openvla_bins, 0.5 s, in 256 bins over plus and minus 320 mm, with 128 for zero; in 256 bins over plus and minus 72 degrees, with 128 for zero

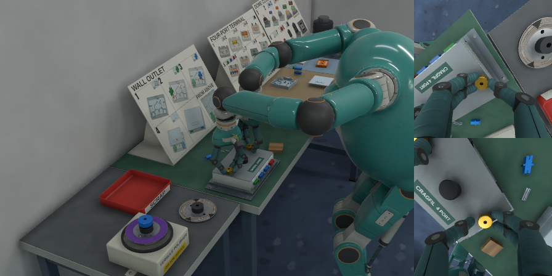R 140 25 1724, 3 86 50, -48 -43 77, 30, tips 0 -23 145, 12 23 146, -12 25 146. L 64 91 1610, 5 87 49, -92 24 -32, 15, tips 0 16 145, 12 -15 146, -12 -17 146. Base. Camera 955, -5 -87 -50

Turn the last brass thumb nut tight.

128 122 124 128 128 128 68 128 128 128 128 128 128 128 128 128 128 128 128 130 158 145 1 128 128 129 128 128 129 128 128 128 128 128 128
